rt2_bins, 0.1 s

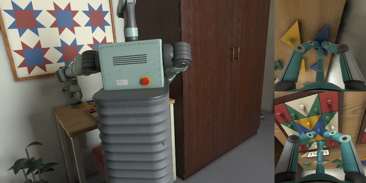R 525 58 99, 0 0 -100, 0 100 0, 22, tips 0 -19 146, 16 9 146, -16 9 146. L 528 601 34, 4 4 -100, 26 97 5, 8, tips 0 12 146, 10 -6 147, -11 -6 146. Base. Camera -844 -152 462, 95 16 -26, 15 -99 -9

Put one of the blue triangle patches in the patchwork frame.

0 128 128 128 128 128 128 216 128 128 128 128 128 128 128 128 128 124 121 136 128 128 125 255 128 128 128 128 128 128 128 128 128 128 128 128
